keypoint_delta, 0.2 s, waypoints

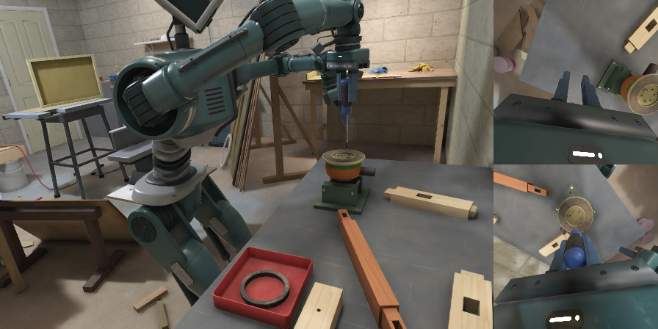R 259 156 888, 0 100 0, -44 0 90, 28. L 313 273 1085, 29 95 -7, -25 0 -97, 23. Base. Camera 1227, -3 34 94, 100 10 0

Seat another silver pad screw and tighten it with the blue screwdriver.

R472494474491500526511500474 L497500478505501514490503499 B500500500
